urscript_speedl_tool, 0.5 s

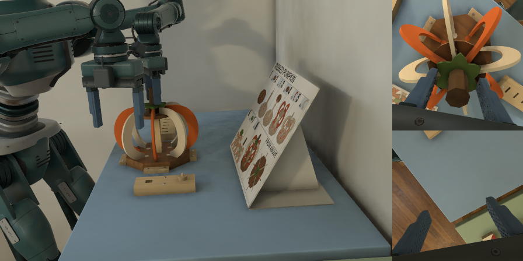R -167 225 829, 0 100 0, 95 0 -31, 82. L -137 267 1219, 0 100 0, -39 0 92, 58. Base. Camera 455, -2 29 96, 100 6 0

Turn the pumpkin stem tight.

speedl(in_tool([0.000, 0.000, 0.000, 0.00, 0.00, 0.00]), a=5) # right
rq_move(65) # right
speedl(in_tool([-0.023, 0.025, -0.125, 0.00, 0.00, 0.02]), a=5) # left
rq_move(120) # left
set_base([0.000, 0.000, 0.000])
